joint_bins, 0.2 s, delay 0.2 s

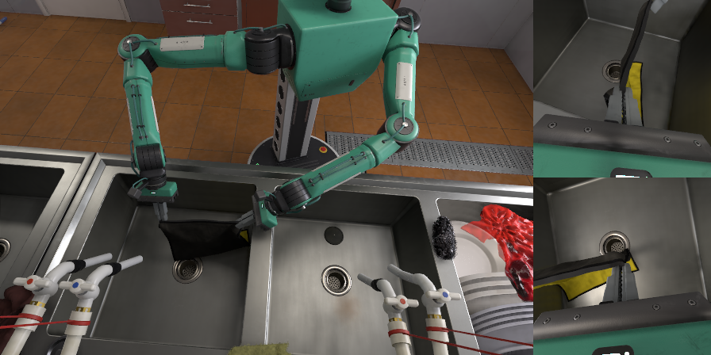R joints 102 113 -117 110 72 -49 26, 392 -673 235, 47 -10 -88, -37 -92 -9, 2. L joints 73 -22 -98 56 99 -29 144, 484 -443 241, -6 -80 -60, -98 15 -11, 3. Torso joints 541. Camera 875 -512 1089, -52 20 -83, 30 95 4

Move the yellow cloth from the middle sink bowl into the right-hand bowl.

128 129 133 126 133 125 123 1 124 127 131 127 129 132 126 0 128
